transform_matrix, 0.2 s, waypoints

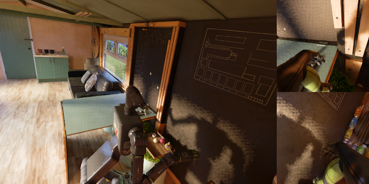R 488 -281 930, 77 7 -63, 63 -19 75, 70, tips 15 4 124, 21 89 125, 4 90 125, -12 90 122, -28 92 108. L 475 584 815, 32 -16 -93, -60 -80 -7, 62, tips 15 -8 125, 24 -85 125, 7 -85 125, -10 -41 66, -22 -39 60. Base. Camera -279 -902 1761, 35 86 -37, 94 -33 11
right matrix: 0.067 0.632 0.772 0.488 0.979 -0.190 0.070 -0.281 0.191 0.751 -0.632 0.930; gripper: 0.070; thumb: 0.015 0.004 0.124; index: 0.021 0.089 0.125; middle: 0.004 0.090 0.125; ring: -0.012 0.090 0.122; little: -0.028 0.092 0.108
left matrix: 0.735 -0.595 0.325 0.475 -0.576 -0.801 -0.164 0.584 0.358 -0.066 -0.931 0.815; gripper: 0.062; thumb: 0.015 -0.008 0.125; index: 0.024 -0.085 0.125; middle: 0.007 -0.085 0.125; ring: -0.010 -0.041 0.066; little: -0.022 -0.039 0.060
base: 0.000 0.000 0.000

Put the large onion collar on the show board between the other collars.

right matrix: 0.067 0.632 0.772 0.488 0.979 -0.191 0.071 -0.281 0.193 0.751 -0.632 0.930; index: 0.021 0.090 0.125; middle: 0.004 0.089 0.126; little: -0.028 0.091 0.109
left matrix: 0.623 -0.732 0.276 0.488 -0.704 -0.678 -0.210 0.530 0.341 -0.063 -0.938 0.793; thumb: 0.015 -0.008 0.124; little: -0.022 -0.040 0.060
